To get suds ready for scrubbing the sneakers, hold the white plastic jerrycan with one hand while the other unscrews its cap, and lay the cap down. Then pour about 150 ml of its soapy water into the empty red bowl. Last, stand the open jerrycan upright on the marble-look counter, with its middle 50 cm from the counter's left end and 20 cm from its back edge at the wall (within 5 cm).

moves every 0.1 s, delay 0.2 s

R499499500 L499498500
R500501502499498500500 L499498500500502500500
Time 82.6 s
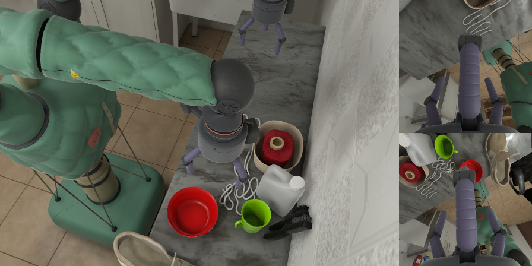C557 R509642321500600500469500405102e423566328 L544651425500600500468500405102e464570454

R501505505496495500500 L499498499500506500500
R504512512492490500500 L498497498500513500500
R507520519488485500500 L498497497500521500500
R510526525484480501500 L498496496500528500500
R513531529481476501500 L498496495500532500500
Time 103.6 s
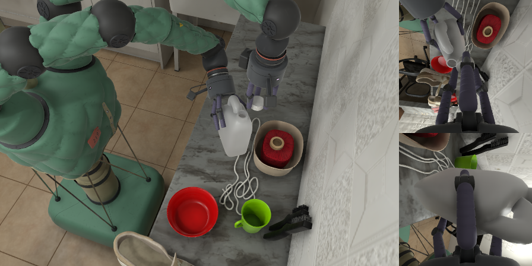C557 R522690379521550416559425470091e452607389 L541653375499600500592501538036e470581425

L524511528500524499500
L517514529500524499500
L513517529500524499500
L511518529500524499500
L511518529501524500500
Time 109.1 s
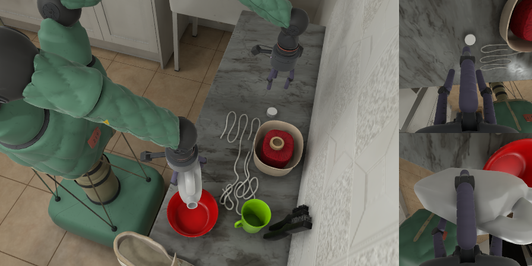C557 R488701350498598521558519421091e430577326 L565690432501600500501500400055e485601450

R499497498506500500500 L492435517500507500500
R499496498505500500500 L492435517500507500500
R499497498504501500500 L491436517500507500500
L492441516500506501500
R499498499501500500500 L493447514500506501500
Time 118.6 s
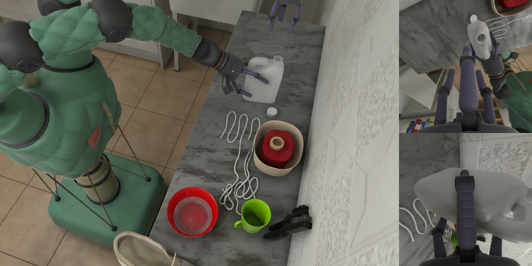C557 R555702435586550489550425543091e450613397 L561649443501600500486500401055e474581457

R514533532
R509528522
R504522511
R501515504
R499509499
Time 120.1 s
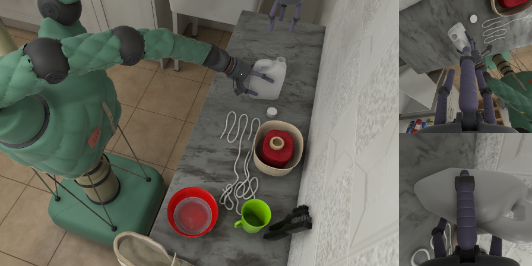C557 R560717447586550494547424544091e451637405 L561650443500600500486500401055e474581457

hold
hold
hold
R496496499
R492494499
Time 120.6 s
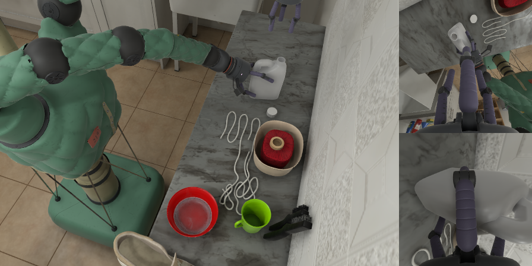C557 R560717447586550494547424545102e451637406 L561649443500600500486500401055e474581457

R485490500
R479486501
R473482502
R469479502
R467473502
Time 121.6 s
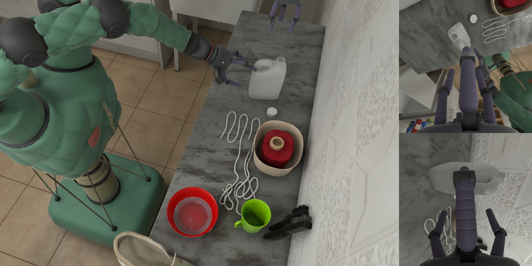C557 R541701448587550494547424545102e443611405 L561649443500600500486500401055e474581457

R489482500
hold
hold
hold
hold
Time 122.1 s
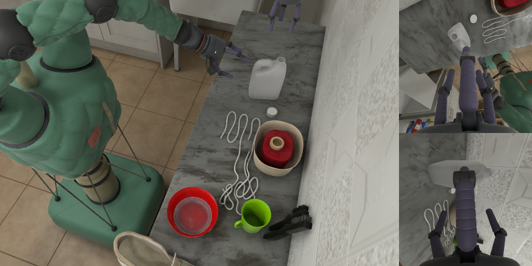C557 R536694448586550494547424545102e440603405 L561650443500600500486500401055e474581457

hold
hold
hold
hold
hold
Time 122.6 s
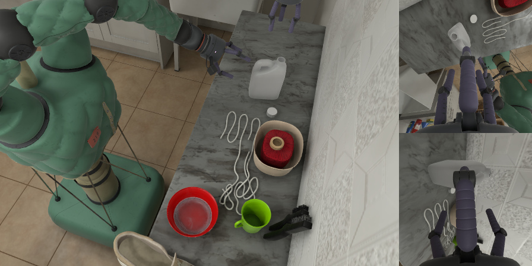C557 R536694448586550494547424545102e440603405 L561649443500600500486500401055e474581457

hold
hold
hold
hold
hold
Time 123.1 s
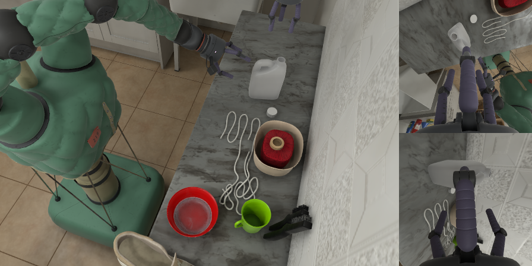C557 R536694448586550494547424545102e440603405 L561649443500600500486500401055e474581457

hold
hold
hold
hold
hold
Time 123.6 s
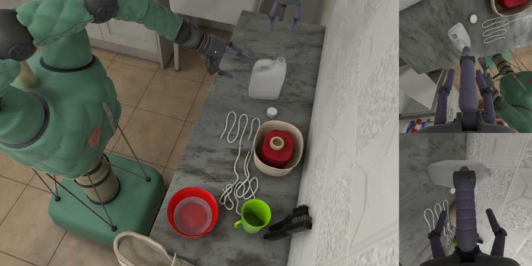C557 R536694448586550494547424545102e440603405 L561649443500600500486500401055e474581457

hold
hold
hold
hold
hold
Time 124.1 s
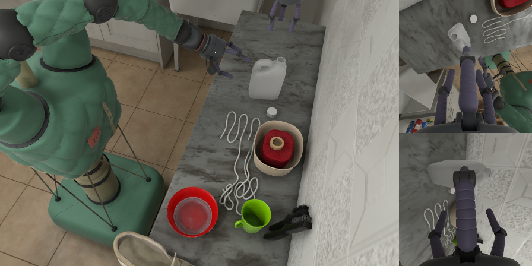C557 R536694448586550494547424545102e440603405 L561649443500600500486500401055e474581457

done
